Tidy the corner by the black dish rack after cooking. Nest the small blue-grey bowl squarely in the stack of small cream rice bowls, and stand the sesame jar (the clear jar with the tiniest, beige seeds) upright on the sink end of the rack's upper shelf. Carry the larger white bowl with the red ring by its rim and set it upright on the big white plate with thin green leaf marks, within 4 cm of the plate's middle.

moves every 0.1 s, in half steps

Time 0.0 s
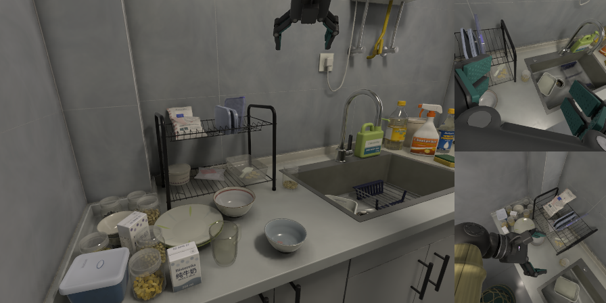C519 R551482415513566574598504479112e656401379

hold
R500504500
R500516498e500518500
R500534498e500536500
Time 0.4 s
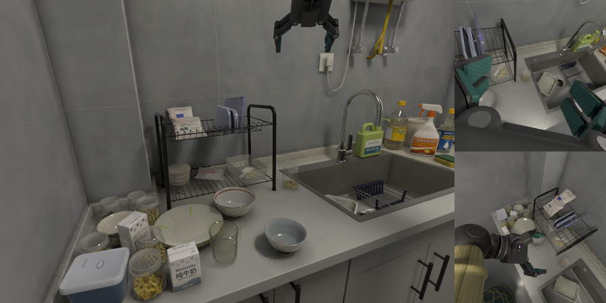C519 R552485415513566574598504478112e656402379

R500546500e498544500
R498550502e496542500
R500546500e498542500
R500542498e500542500
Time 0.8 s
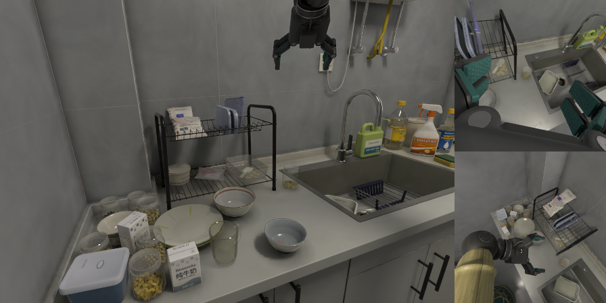C519 R551496415513566574598504478112e656412379

R500540498e500542500
R500540498e500542500
R500532500e504540500
R500516500e504526499
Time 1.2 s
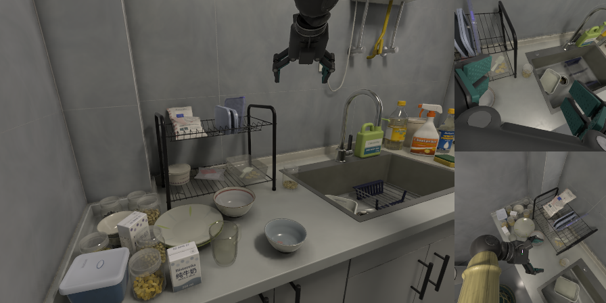C519 R551504415513566574598504479112e656421379

R500502498e502510498
hold
hold
hold
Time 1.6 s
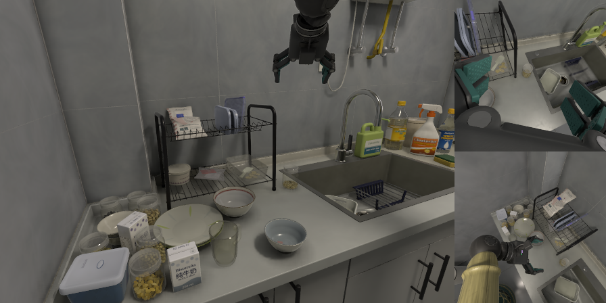C519 R551503415513566574598504479112e656422379

hold
R500502498
R499506496498500502500
R497516492494500501500
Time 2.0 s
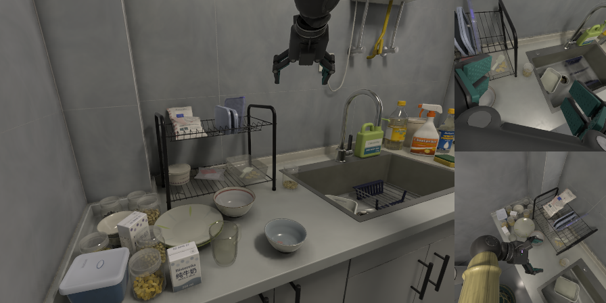C519 R551504415513567573598505478112e656422379

R498526486490500503500e498502502
R496536479485500504500e496500500
R495544471481502506500e496504503
R494552465477504507500e495506507
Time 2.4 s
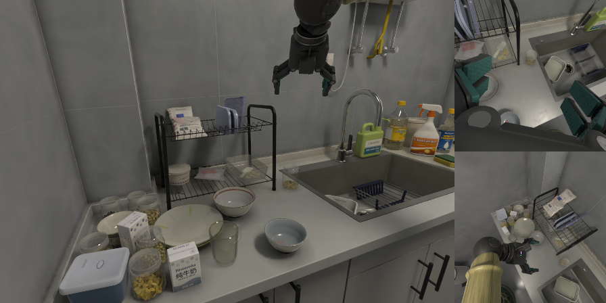C519 R550513409511576564597506477112e655423379

R493560461473504509500e495508509
R492564453471504510500e497508510
R491566442466508514500e497508510
R490568434462510515500e495510511
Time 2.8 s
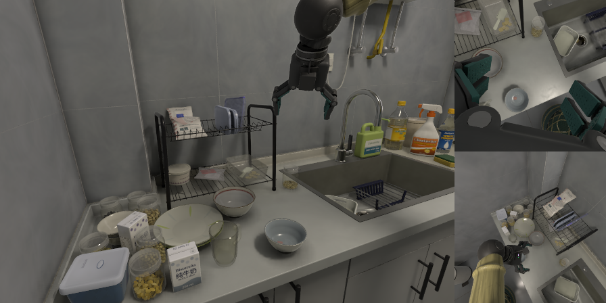C519 R548527398506589544595508470112e654424381

R489568428460512515500e494512513
R487568422458516515500e492514515
R486564418456520517500e492514515
R482558413453524518500e494514517
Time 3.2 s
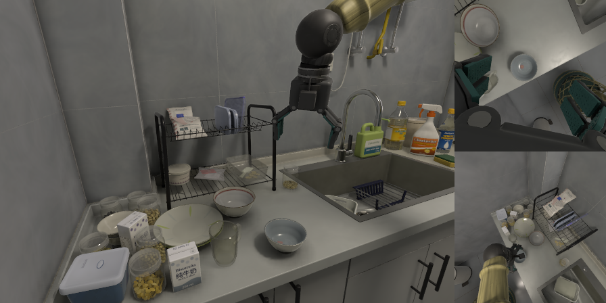C519 R545542381499599515589508455112e651426383

R481552409453528518500e494516517
R477546410453532518500e494518519
R472538416451538518500e494518519
R469530422451542518500e494518519
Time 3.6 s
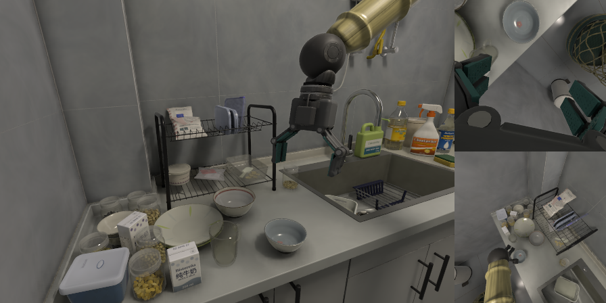C519 R540552362485597482573499432112e649429386

R466524429454546516500e493520521
R465520439456550515500e493522523
R461518453456554513500e493522521
R462516467458556511500e493522521
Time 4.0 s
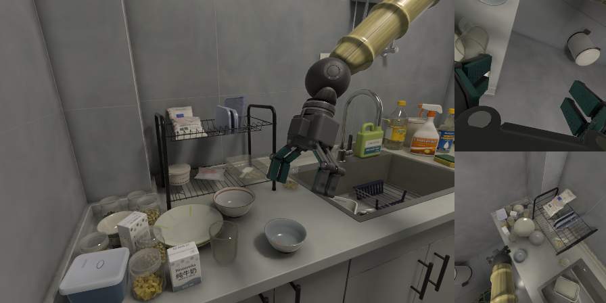C519 R532556350465586463543479412112e647433389

R464516479463558510500e493522521
R465518494465562506500e493522521
R471522508468564502500e494522519
R477526521470564500500e494520519
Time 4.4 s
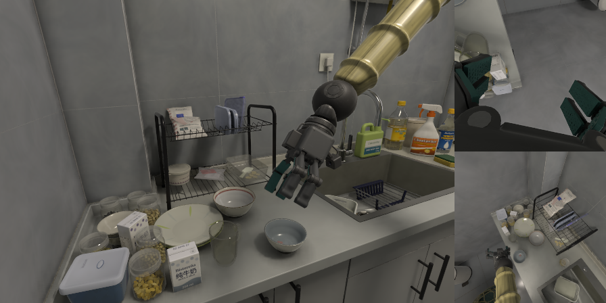C519 R525561350445575464501457410112e644437392

R484532530474564499500
R493538537478564495500
R503542543483562492500
R512544546485560490500e495516511
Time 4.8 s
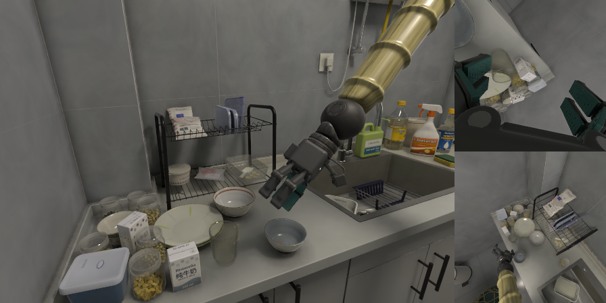C519 R524569359435574482458445428112e642440395

R523546545487558488500
R533550546490556487500e494518513
R537550545492552487500e494516513
R543548540494548485500e493514509
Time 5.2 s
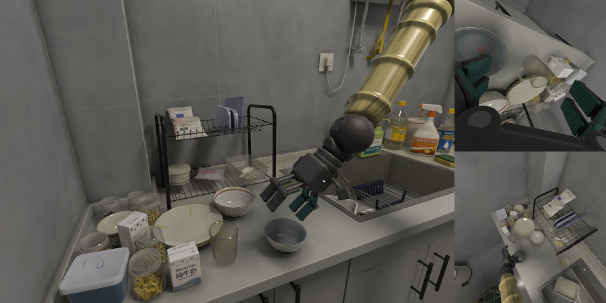C519 R532580369439579502428446456112e641444398

R546544534496544485500e491510505
R549542530496540485500e492508503
R549538526498536484500e492508503
R545532524500532484500e492506501
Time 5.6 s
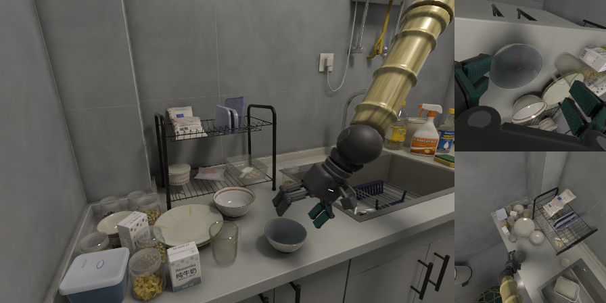C519 R542589376451586516413454481112e640447400

R542528517500528486500e492504501
R539524513499524488500e494504501
R533518510499518490500e496502500
R525514507501514492500e496502500
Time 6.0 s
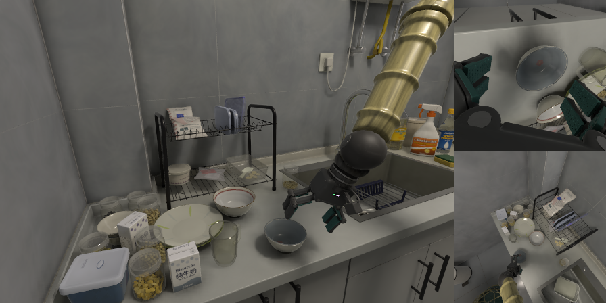C519 R550594379462590523408462497112e640448401

R518508504501510494500e496500500
R510504501e496500498
hold
hold
R500500500
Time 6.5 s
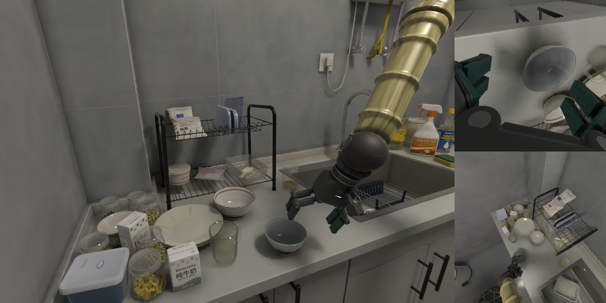C519 R552595379464590524407463499112e639449401

hold
R500502500500502500460
R500512502500502500460
R498524504500500500460
R495532505500498500460
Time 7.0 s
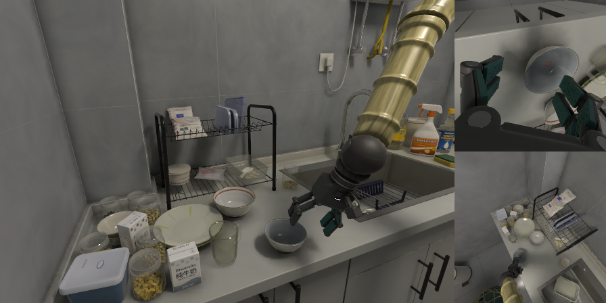C519 R552598380464590524407463500075e638451402

R491532507500500500464
R491524505
R494516503
hold
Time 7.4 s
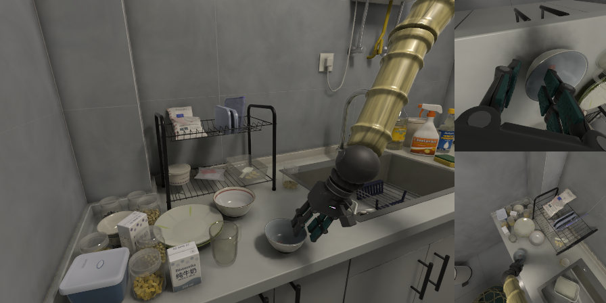C519 R551603381465590524407463500040e634456404

hold
hold
hold
R500500500500500500460
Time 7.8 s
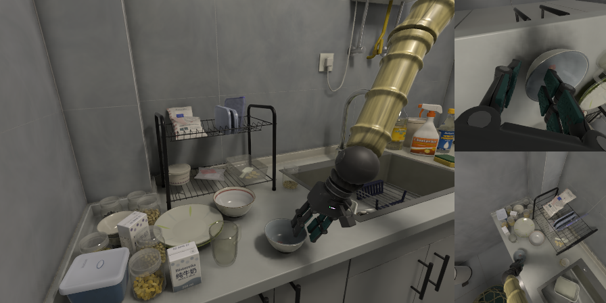C519 R551604381464590524407463500040e634456404

hold
hold
hold
hold
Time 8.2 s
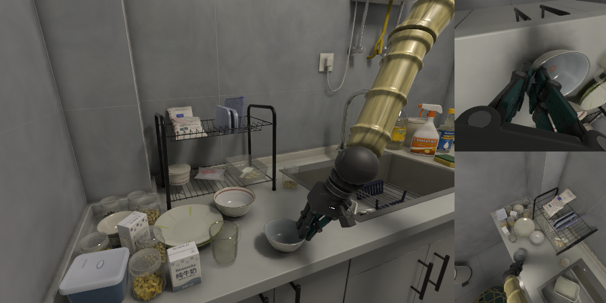C519 R551604381465590524407463500008e634456404

hold
R500496498
R498478498
R496460500
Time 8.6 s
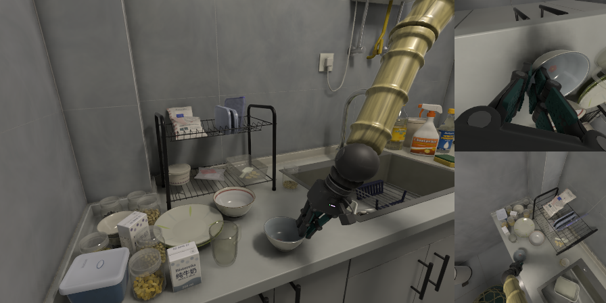C519 R550601381464590524407463500008e635454403

R490442501500498500500
R482436500e520454470
R482450500500498500500e515466478
R488470501
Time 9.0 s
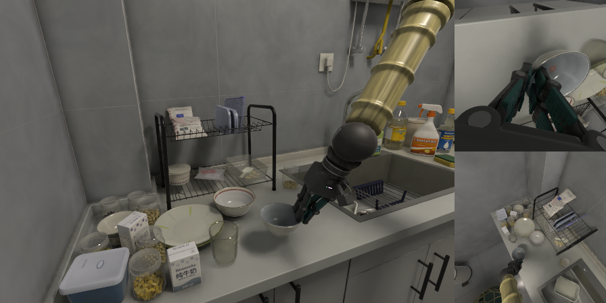C519 R547590381464590523407464499008e639445397

R494486501
hold
hold
R484486502502498502500
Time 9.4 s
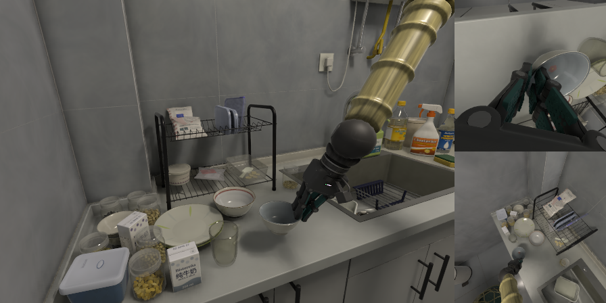C519 R547588382464590523407463499008e639444396

R461472503
R439458507500496500500
R422448509500496500500
R412442509500494502500
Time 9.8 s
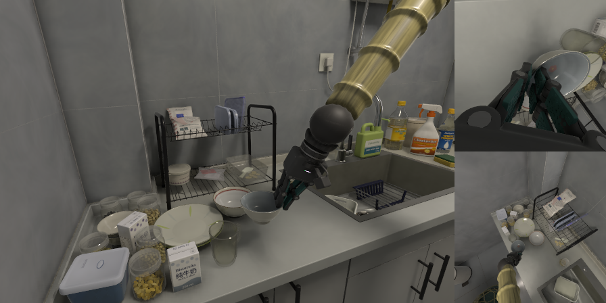C519 R532579383464590523407464496008e636441391

R408444511502494502500
R404454512502494502500
R400464512500494502500
R396476511500494502500
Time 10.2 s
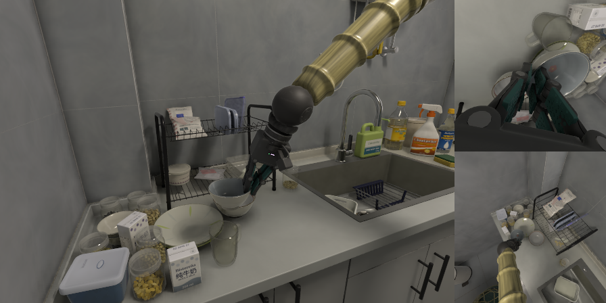C519 R510570386462590521407463491008e629445391

R394486513502494502500
R392494513501492504500
R392500513501492504500
R394502513501494504500
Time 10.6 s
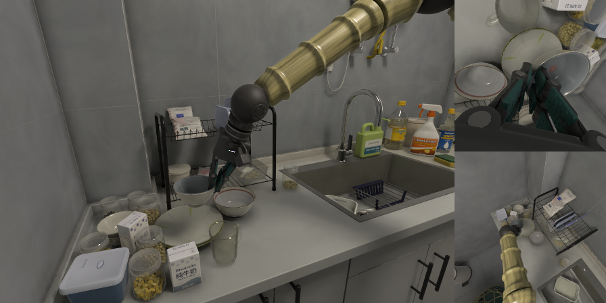C519 R487569389461590519408463486008e616457393

R394502513502494502500
R392502513502494502500e431566484
R392502513501494504500e430568477
R392502513501492504500e431574473
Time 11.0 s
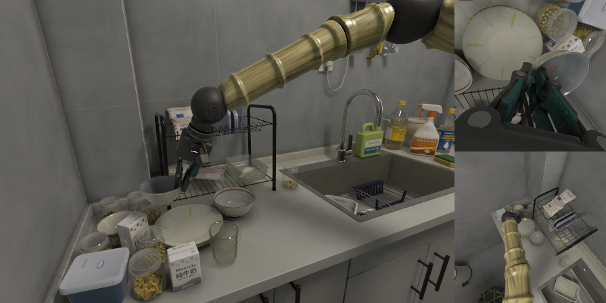C519 R463569392460590517409463482008e601473390

R392502513501492504500e426582467
R392502513501494504500e423586456
R394502513502494502500e420594442
R408502511504494502500
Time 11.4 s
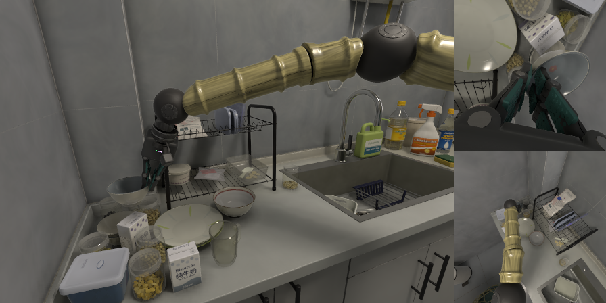C519 R440570395459590514410463477008e584493380

R422502509503496504500
R441500507
R457500505502498502500
R475500503
